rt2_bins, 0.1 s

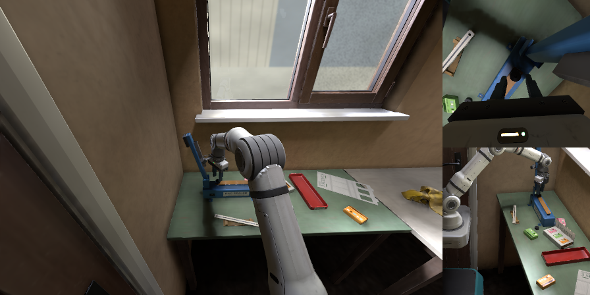R 622 277 131, -1 3 -100, 65 76 2, 40. Camera 13 164 688, 85 13 -51, 15 -99 0

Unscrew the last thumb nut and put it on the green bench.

0 128 128 125 128 128 128 174
